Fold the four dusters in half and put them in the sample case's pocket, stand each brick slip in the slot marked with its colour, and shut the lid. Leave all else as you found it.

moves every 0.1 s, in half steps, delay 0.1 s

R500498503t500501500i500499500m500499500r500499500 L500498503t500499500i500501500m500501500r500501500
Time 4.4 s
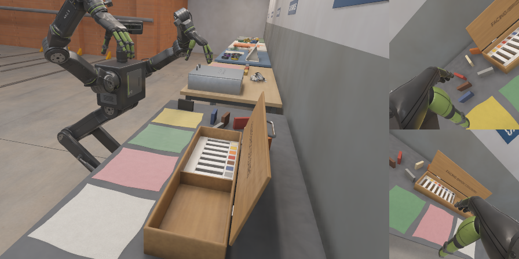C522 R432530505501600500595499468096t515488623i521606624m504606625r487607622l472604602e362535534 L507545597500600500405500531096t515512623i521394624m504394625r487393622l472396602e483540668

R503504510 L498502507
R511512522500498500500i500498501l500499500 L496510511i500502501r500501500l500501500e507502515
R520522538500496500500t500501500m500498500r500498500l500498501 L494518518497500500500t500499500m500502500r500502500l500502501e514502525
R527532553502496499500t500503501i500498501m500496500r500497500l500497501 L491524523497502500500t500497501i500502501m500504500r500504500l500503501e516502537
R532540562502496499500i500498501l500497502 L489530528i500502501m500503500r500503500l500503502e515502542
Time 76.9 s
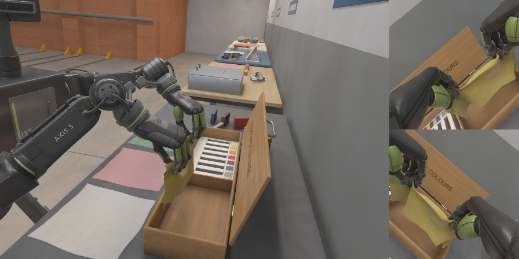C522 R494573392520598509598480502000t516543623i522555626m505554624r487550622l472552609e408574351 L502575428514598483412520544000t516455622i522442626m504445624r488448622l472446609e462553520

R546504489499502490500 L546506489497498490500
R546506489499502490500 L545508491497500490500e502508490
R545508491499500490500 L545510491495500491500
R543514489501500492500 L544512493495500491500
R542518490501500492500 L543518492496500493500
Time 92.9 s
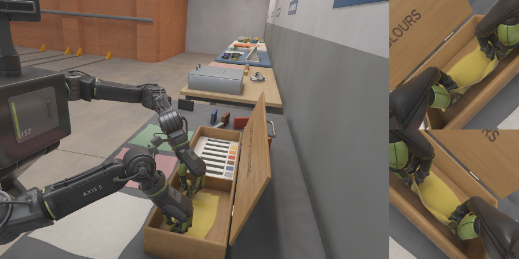C522 R496620393491599509600509502000t516543623i522555626m504554624r487550621l472552609e408591358 L502621428488599496411491544000t515456623i521443626m504445625r488448622l472446609e463571514

R502492499t500485502i500510500m500510501r500512500l500508500 L500492500t500514501i500492500m500491501r500492499l500490500
R504488499r500509500l501507500 L503486500t500510500r500492500l500491500
R503488500t500494500i500505500m500504500l500505500 Lm500496500
Ri500502500m500502500r500503500l500505500 L500494500t500503500i500497500m500498500r500496501l500496500
R500488500 L502488499t500501500r500498500
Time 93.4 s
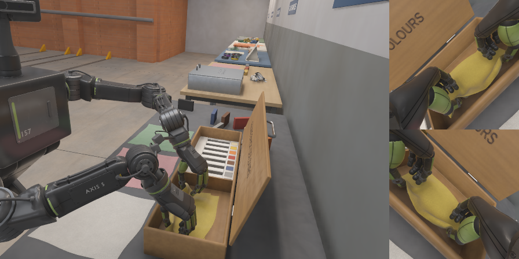C522 R497619393490599508600509502022t515528625i521565626m504565625r487565621l473566610e409590359 L503619428489599495410492544020t515471624i521436625m504435626r488436621l472434609e463571514

R500480500 L503480497i500499500
R500482500 L502484499
hold
hold
hold
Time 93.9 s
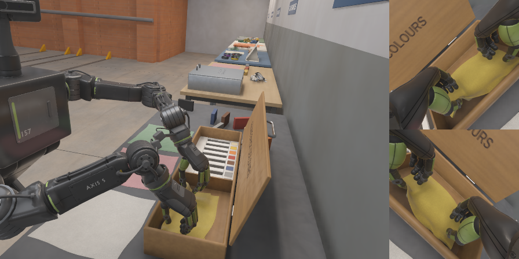C522 R497616393490599508600509502023t515528624i521566626m504566625r487566621l472568610e410589359 L504616427489599496411492544023t515472624i521434625m504434626r488434621l472432609e463570514

hold
hold
hold
R497484500500500497500t500499500i500501500m500501500r500501500 L498482504t500501500m500499499r500499500l500499500
R497468500499500496500t500497500i500502500m500502500r500502500l500502500 L498464504500500497500t500503500i500498500m500498499r500497500l500497500
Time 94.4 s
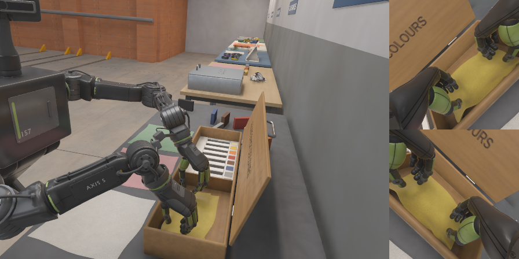C522 R497616393491599508600509502023t515528624i521566626m504566625r487566621l472568610e410589359 L504616427488599496411492544023t515472624i521434625m504434626r488434621l472432609e463570514

R499450498500500494500i500502500m500502500r500502500 L498448504499500496500m500498500
R496442498500500494500t500496500i500504500m500504500r500504500l500504500 L495442504t500504500i500496500m500496500r500496500l500496500e503470503
R489438496500500494500 L491440505497498497500e500466506
R480440496500502494500t500495500i500505500m500505500r500505500l500505500 L483442504498496494500t500505500i500494500m500494500r500495500l500495500
R462444496502506496500i500504500m500504500r500504500l500504500 L464446504496494495500
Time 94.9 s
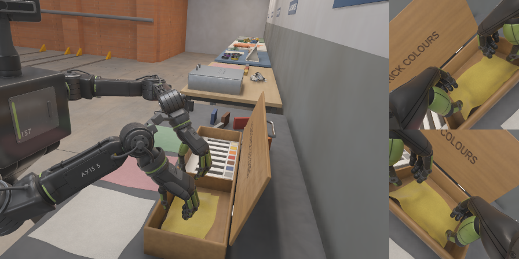C522 R496602392496600508600504502031t515524624i521570626m504570625r487571621l472572610e410585357 L503603428492599494410495543031t515476624i521430625m504430625r488429622l472427609e463563515

R443448499503508495500t500495500i500505500m500505500r500505500l500505500 L447450506496492495500t500506500i500495500m500495500r500495500l501495500
R429454498502508493500t500495500i500505500m500505500r500505500l500505500 L434458506496492495500t500505500i500496500m500496500r500496500l501495500
R425466499502508496500t500495500i500505500m500505500r500505500l500505500e465498462 L430468508497492497500t500506500i500495500m500495500r500495500l500495500
R428480496502508499500t500495500i500505500m500505500r500505500l500505500 L431482506t500505500i500495500m500495500r500495500l500495500
R434492496500508500500t500495500i500504500m500504500r500504500l500504500 L434494504500498500500t500505500i500495500m500495500r500495500l500496500
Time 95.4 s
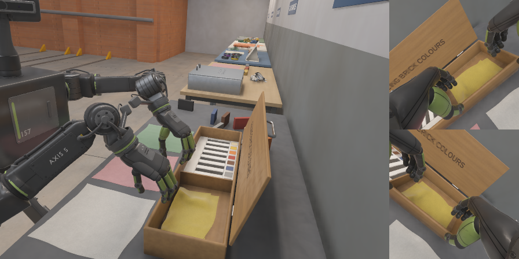C522 R480591392502599510600499494046t515517624i521578626m504578625r487578621l472580610e403583348 L488592430497599490407501537047t515484624i521422625m504422625r487422622l473420610e463558519

R434500496500506500500t500495500i500504500m500504500r500505500l500505500 L438498501500498500500t500504500i500496500m500496500r500495500l500496500e500494500
R432500498499506498500t500495500i500504500m500504500r500504500l500504500 L438500501t500505500i500495500m500495500r500495500l500496500e500492497
R429500495499506498500t500495500i500505500m500505500r500505500l501504500 L435500498t500505500i500496500m500496500r500496500e501492492
R429500495500506500500t500495500i500505500m500505500r500504500l501503500 L432502495500500500500t500505500i500495500m500495500r500496500l500496500e501494483
R429502495500504500500t500495500i500505500m500505500r500505500l500504499 L431504493t500504500i500496500m500496500r500496500l500496499e502494477
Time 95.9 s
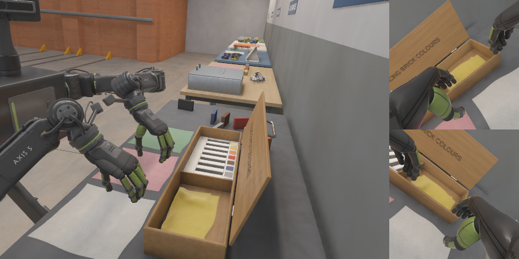C522 R460592390504599510599497488061t515509624i521585626m504585625r487586622l472588610e390586339 L469593430498599490406501535062t515492624i521415626m504415625r487414622l472413609e462556518

R427504495500504500500t500495500i500505500m500505500r500505500l500504499 L431506493t500505500i500495500m500495500r500495500
R425506493500506500500t500496500i500504500m500504500r500504500l500504499 L428508493500498500500m500496500r500496500l500496499
R428508493500506500500t500495500i500504500m500504500r500504500l500505498 L428510490t500505500i500496500m500495500r500495500l500496499
R432510495500504500500m500503500 L434512491m500497500r500497500
R441510496i500503500m500503500r500503500l500503499 L442512491t500503500i500497500m500497500r500497500l500498499
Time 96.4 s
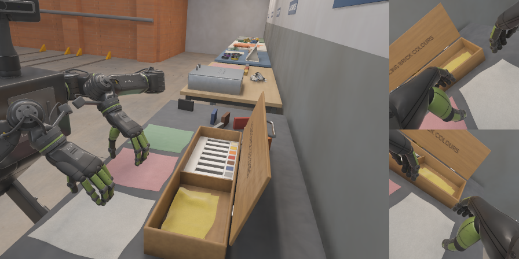C522 R442594388506599510599496483073t514503624i521591626m504591626r487592622l473592608e379587334 L453595428498599490406502534074t515497624i521409626m504408625r487408622l472407608e463555511

R455508497500502500500 L455510494
R469506498 L469508498
R483502502 L484504500
R494498502
hold
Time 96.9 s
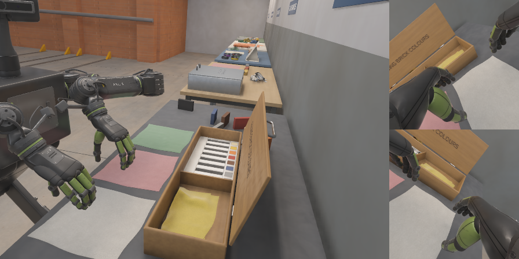C522 R433596387506599510598496482077t514501624i521593626m504593625r487594622l472595607e369587330 L444597426498599490406502534078t515499624i521407626m504407625r487406622l473408608e463556504

hold
R498508501 L498506501
R498518501 L498518501
R498530501498500501500 L498530501
R500538503 L498538501e503516503
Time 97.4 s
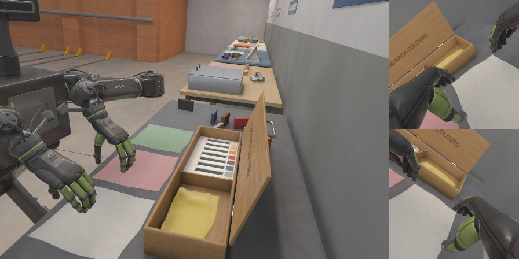C522 R434599387506599510598496482077t514501624i521593626m504593625r487594622l472595607e368588330 L444600426498599490406502534078t515499624i521407626m504406625r487406622l473408608e463557504

R500544503 L500544503500502500500
R498546501500502500500 L501546502
R498548501 L501548502
R498548501 L501548502
R498548501 L500548503
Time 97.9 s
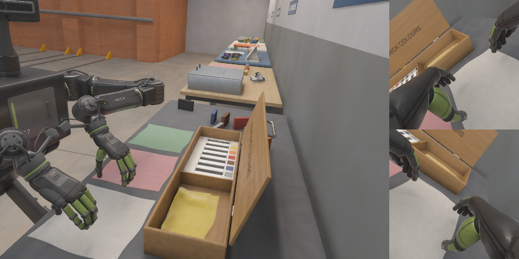C522 R434612387505599510598497481077t514501624i521593626m504593625r487594622l472595607e363592331 L445613426498599490406501535078t515499624i521407626m504406625r487406622l473408608e464564504

R498548501498500501500 L500548503499502498500
R498542501 L501544502
R497536503 L501538502
R498528501500502500500 L500528503e500514503
R500518503 L498518501e500506500
